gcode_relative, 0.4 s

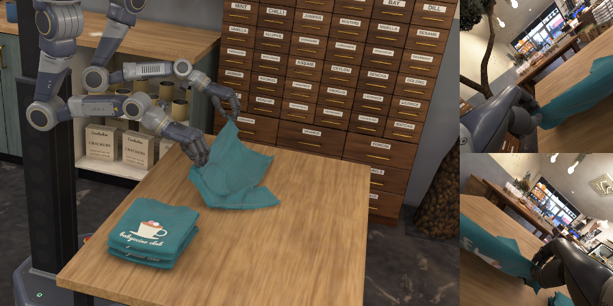R 487 -169 925, 41 0 -91, 91 1 41, 1, tips 16 44 122, 22 60 125, 4 60 125, -13 55 122, -27 57 110. L 481 193 924, 41 1 -91, -91 -1 -41, 0, tips 16 -45 122, 21 -59 126, 4 -56 124, -13 -53 122, -28 -54 110. Base. Camera 884 -1492 1642, -20 87 -44, 96 27 9

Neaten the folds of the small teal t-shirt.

T1 G91 G1 X-4.7 Y-0.3 Z-3.2 A0.0 B0.0 C0.0 S0.0
T2 G91 G1 X-4.1 Y0.5 Z-2.7
